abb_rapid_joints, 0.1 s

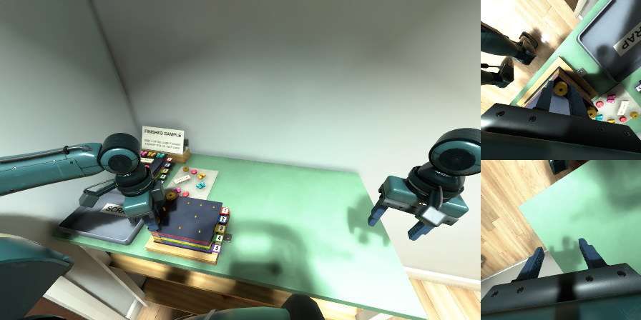R joints 100 55 -102 110 94 -84 64, 434 -240 938, 1 0 -100, 16 99 0, 68. L joints 60 82 -66 133 84 -89 -4, 313 315 903, -1 0 -100, 81 58 -1, 29. Torso joints 368. Base. Camera 112 24 1309, 76 22 -61, 28 -96 0
T_ROB_R: MoveAbsJ [100.4,54.8,-102.2,110.1,94.0,-84.4,63.9], vmax, fine, tool0;
T_ROB_R: g_MoveTo 67.9;
T_ROB_L: MoveAbsJ [60.2,82.0,-65.7,133.0,83.9,-89.1,-4.3], vmax, fine, tool0;
T_ROB_L: g_MoveTo 28.8;
Set_torso [367.6];
Set_base [0.0,0.0,0.0];

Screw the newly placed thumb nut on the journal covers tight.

T_ROB_L: MoveAbsJ [59.2,81.7,-64.5,133.0,83.8,-89.5,23.7], vmax, fine, tool0;
